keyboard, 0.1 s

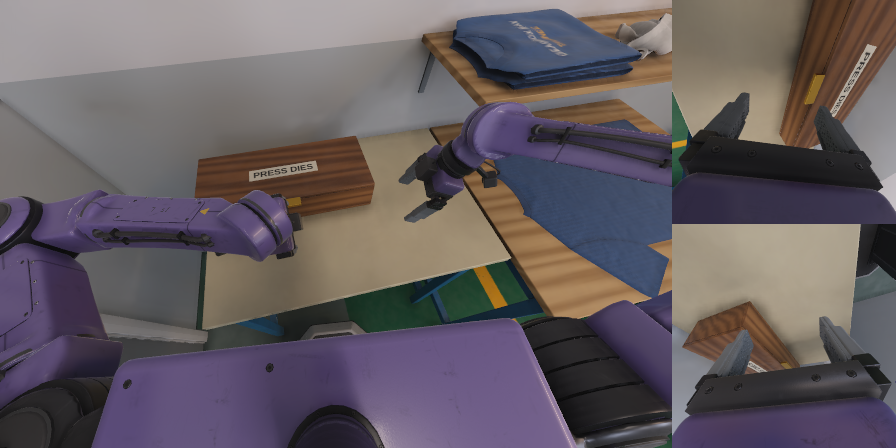R 171 428 315, -36 93 7, 0 7 -100, 94. L -112 443 248, -3 87 49, -20 -48 85, 92. Base. Head -6 60. Camera 608, 0 87 50, 100 0 0

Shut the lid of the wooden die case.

esc
